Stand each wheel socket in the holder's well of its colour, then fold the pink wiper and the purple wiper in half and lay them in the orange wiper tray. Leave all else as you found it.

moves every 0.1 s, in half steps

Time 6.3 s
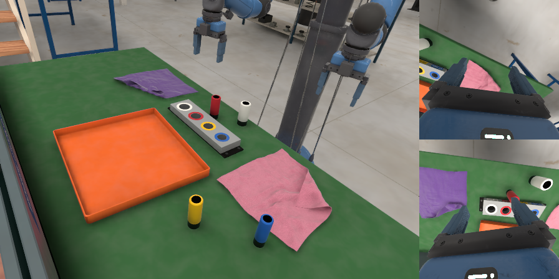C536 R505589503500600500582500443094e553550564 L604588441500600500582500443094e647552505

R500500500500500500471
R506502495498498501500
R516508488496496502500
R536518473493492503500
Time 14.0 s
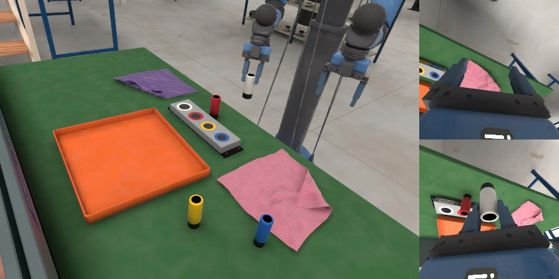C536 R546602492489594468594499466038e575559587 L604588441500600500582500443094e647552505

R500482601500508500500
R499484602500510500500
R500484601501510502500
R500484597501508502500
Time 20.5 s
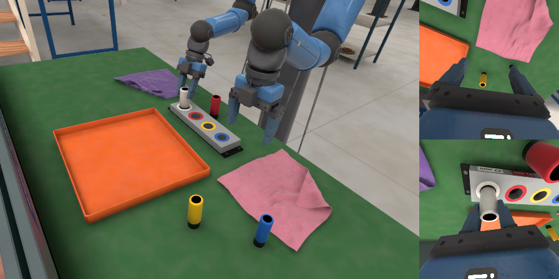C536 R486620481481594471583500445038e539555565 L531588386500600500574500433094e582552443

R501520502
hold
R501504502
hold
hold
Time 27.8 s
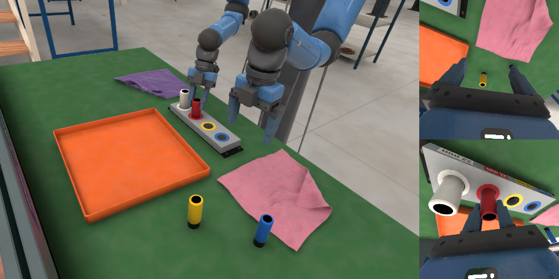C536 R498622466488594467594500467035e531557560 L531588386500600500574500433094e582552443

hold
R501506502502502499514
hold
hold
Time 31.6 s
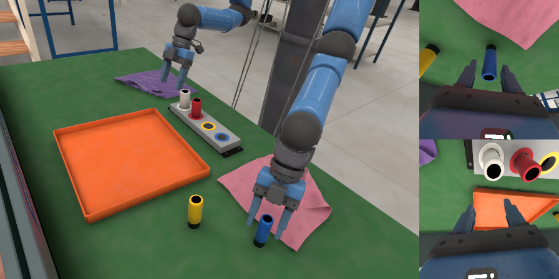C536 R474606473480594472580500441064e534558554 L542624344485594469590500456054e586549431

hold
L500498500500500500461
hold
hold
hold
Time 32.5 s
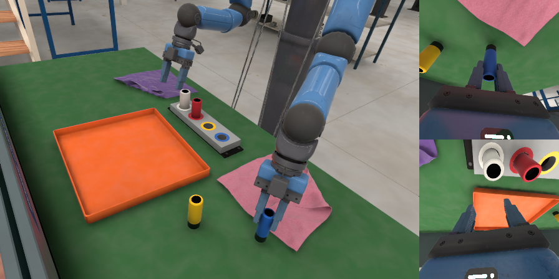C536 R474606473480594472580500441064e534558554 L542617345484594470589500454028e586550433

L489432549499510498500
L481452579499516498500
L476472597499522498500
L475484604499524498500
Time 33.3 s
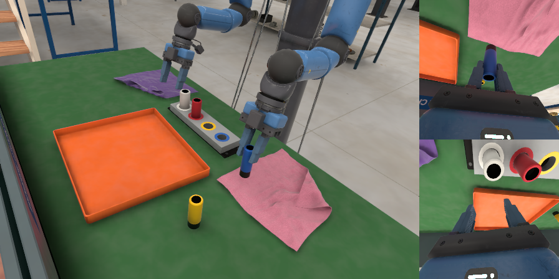C536 R474606473480594472580500441064e534558554 L532605385477594474571498429028e596558459

L474490607500526500500
L474490607500526500500
L476490606503524501500
L476490606503524501500
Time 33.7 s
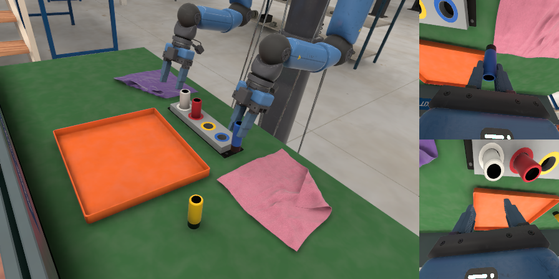C536 R474606473480594472580500441064e534558554 L527603409473594479556498417028e604559469

L474490607503526501500
L474490607503526501500
L478496600503524501500
L480508591503520501500
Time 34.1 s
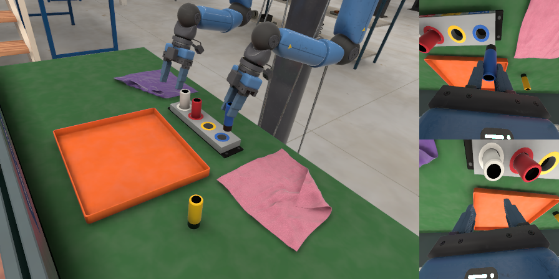C536 R474606473480594472580500441064e534558554 L522602431469594485541499409028e611559473

L484518565501514502500
L493526532501508502500
L497522508
L500510500
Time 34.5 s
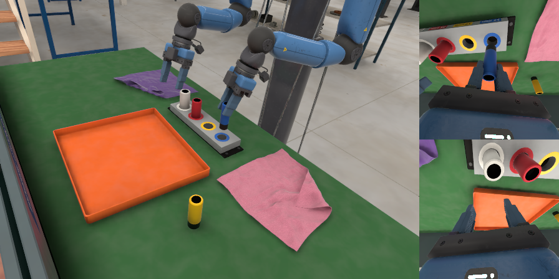C536 R474606473480594472580500441064e534558554 L521607437468594488536500407028e614559473

hold
hold
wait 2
L501512502
L501526502
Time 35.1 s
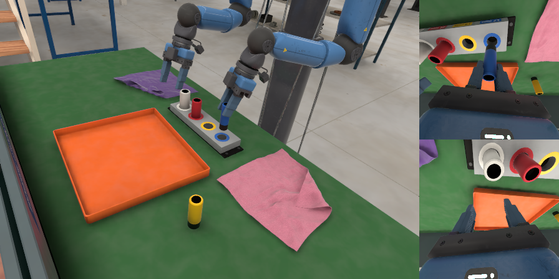C536 R474606474480594472580500441064e534558554 L521608437468594488536500407028e614559473

L502536499
L502542499
L503542501
L503536501
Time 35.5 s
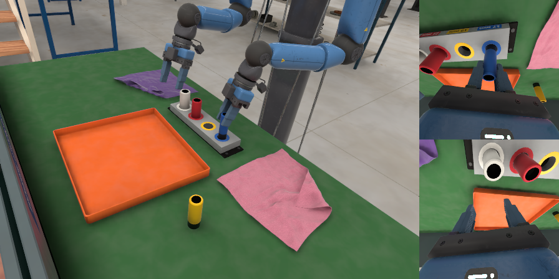C536 R474606473480594472580500441064e534558554 L521617437468594488536500407028e614559473

L503528501
L501522502
L501512502
hold
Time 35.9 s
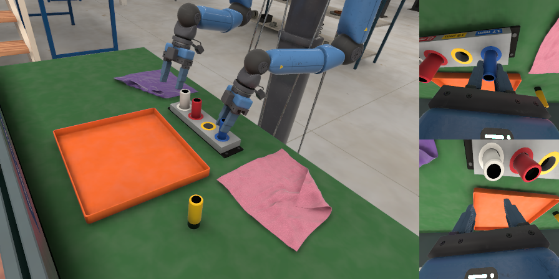C536 R474606473480594472580500441064e534558554 L521622437468594487536500407028e614559473

hold
L502504499502500499515
hold
hold
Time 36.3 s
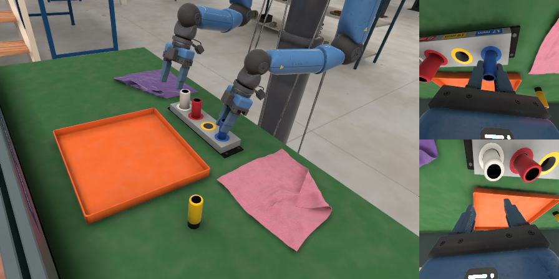C536 R474606474480594472580500441064e534558554 L521622437468594488536500407028e614559473

hold
hold
hold
R500494500 L498492501
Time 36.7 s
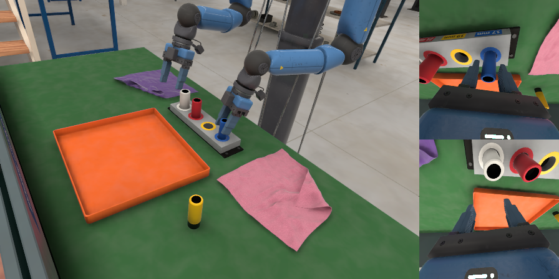C536 R474606473480594472580500441064e534558554 L521622437468594488536500407043e614559473

R500486500 L499478503
R500472500 L499456494500498500516
R500456500 L496434482
R500444500 L491428460499494498500
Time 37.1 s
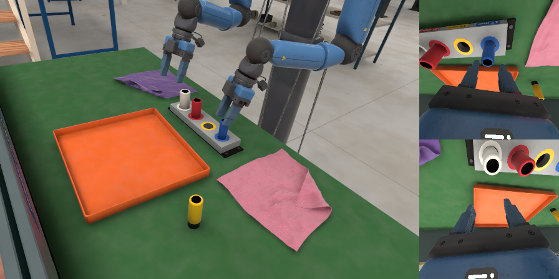C536 R474598473479594472580500441064e533558553 L520611435468594488537500407051e613559473

R500442500 L485440430499488498500
R499452498 L480456408497484499500
R499468498 L477470398497482499500
R499482498 L478478395499482498500
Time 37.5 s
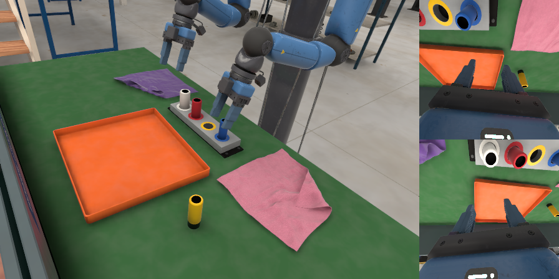C536 R474589473479594472580500441064e531559551 L516603417470594483547499412059e602559468

L479480397499484498500
L479478397498484501500
L478476395498482501500
L479478397498482501500
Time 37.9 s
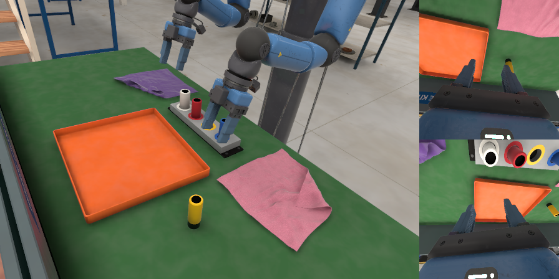C536 R474589473479594472580500441064e531559551 L511598391473594479559499419059e588557456

L477478398500482500500
L477478398500482500500
L477478398500484500500
L479480402500484500500
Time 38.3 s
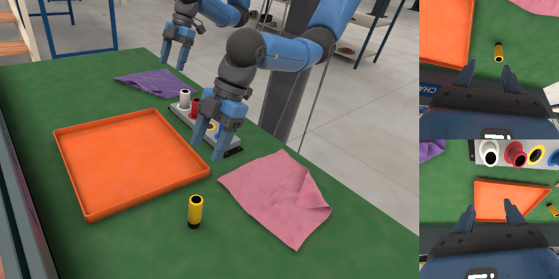C536 R474589473480594472580500441064e531559551 L506593368476594476569499428059e576550441

L480480408501484502500
L484482426499488503500
L491488451498492501500
R501498502 L495494476
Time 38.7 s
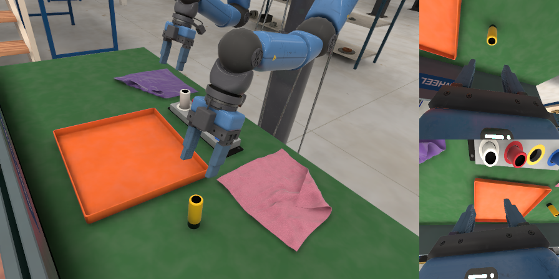C536 R474589473480594472580500441064e531559551 L503590354478594475575500434059e569542429

L498496492500498500500
hold
hold
hold
R500504500 L500504500
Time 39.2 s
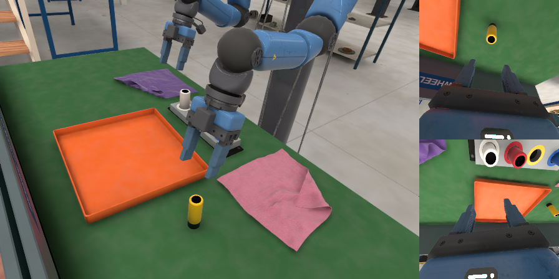C536 R474588473480594472580500441064e531559551 L503590353478594475575500434059e568541428

R500516500e499518498 L500516500e500518500
R500532500e499536498 L500532500e500536500
R500546500e499544498 L500544500e501544502
R500550500e501542502 L498550501e501542502
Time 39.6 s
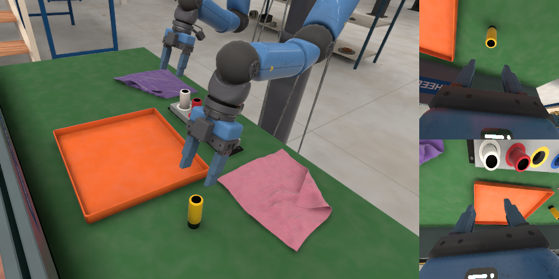C536 R474595473480594472580500441064e531565551 L503597353478594475575500434059e568547428

R500550500e501540502 L500550500e501542502
R500542500e500540500 L500542500e500542500
R500534500e498542496 L500534500e500542500
R500520500e496536495 L500520500e500536500
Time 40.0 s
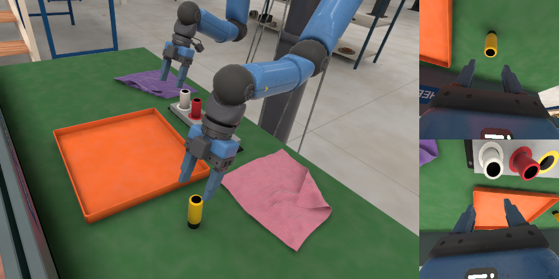C536 R474605473480594472580500441064e531574551 L502607353478594475575500434059e568556428

hold
L500498500
hold
hold
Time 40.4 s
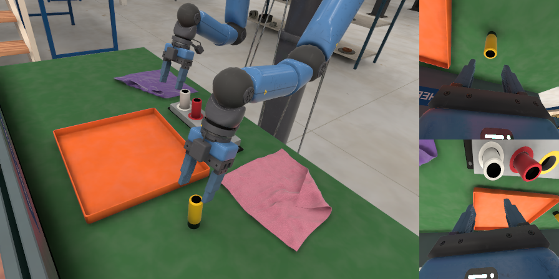C536 R474606473480594472580500441064e531576550 L502607353478594475575500434059e568558428

hold
L501510502
L501520502
L502536504
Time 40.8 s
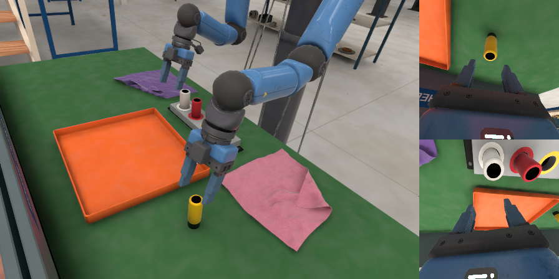C536 R474606473480594472580500441064e531576551 L503610354478594475575500434059e569559428

L502550504
L502554504
L501546502
L500534500
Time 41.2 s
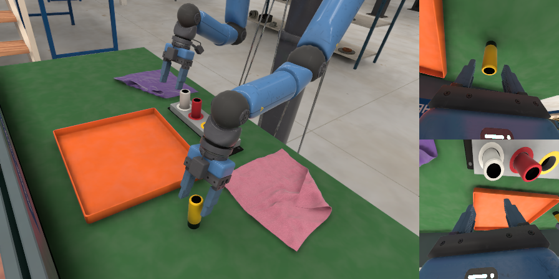C536 R474606473480594472580500441064e531576551 L503621354478594475575500434059e569559429

L500522500
L500510500
hold
hold
hold
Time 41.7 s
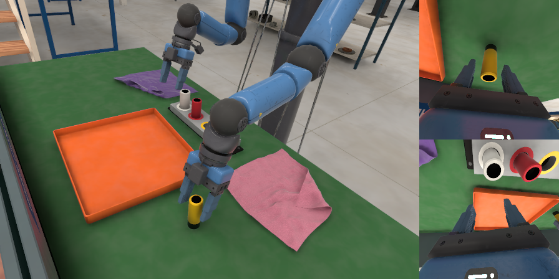C536 R474606473480594472580500441064e531576551 L503624354478594475575500434059e568559428

hold
L500500500500500500460
L500500500500500500460
L500500500500500500460
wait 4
L501500502500500500460
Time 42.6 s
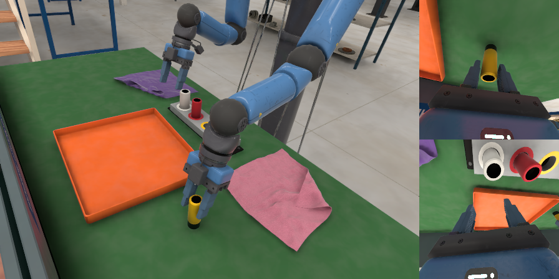C536 R474606473480594472580500441064e531576551 L503624354478594475575500434033e568559428

L501500502500500500461
hold
L500498500
L500486500
